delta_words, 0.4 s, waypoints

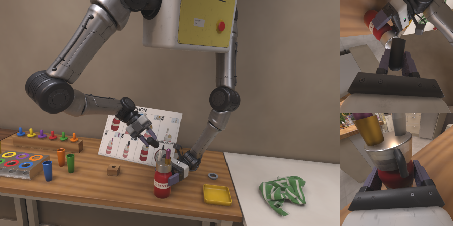R 15 525 806, -70 9 -70, -71 0 71, 73. L -51 383 847, 69 68 -24, 72 -67 17, 31. Base. Camera 606, 2 29 96, 100 -7 0

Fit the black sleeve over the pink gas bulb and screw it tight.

R left 1 near 1 tipaway 0 close 13 L right 20 up 40 near 30 tipnear 26 ccw 22 tipleft 5 close 11 B500500500
